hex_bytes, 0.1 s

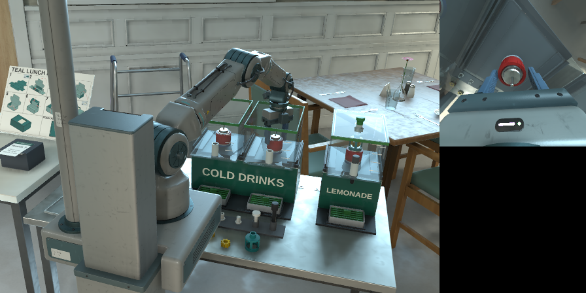R 231 699 1594, 0 100 1, 86 0 51, 66. Base. Camera 1620, 1 42 91, 100 -3 0

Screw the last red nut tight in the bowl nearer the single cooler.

8077FF7F580F80D566654800800800
